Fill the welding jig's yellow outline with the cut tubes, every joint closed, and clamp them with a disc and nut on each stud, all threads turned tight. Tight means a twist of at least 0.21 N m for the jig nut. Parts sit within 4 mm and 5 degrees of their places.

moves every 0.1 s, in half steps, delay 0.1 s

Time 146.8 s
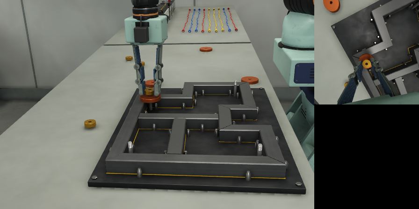C522 R491582485499600499588500452028e559460509

R501500502501610497500
R501500502501612497500
R501500502501610497500
R501500502501612497500e510508466
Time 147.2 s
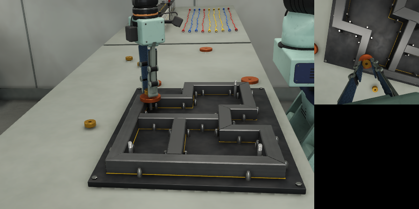C522 R491582485499600499521500402028e561460503

R501500502499610498500
R501500502499612498500
R501500502501612497500
R500500500501610497500
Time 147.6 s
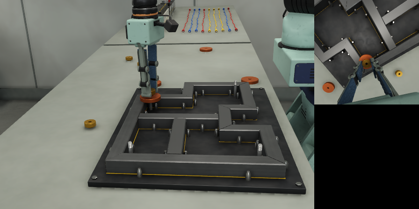C522 R491582486500600499440499420028e563462496

R502500499501610497500e511512463
R502500499501612497500
R500500500503610496500
R500500500503612496500
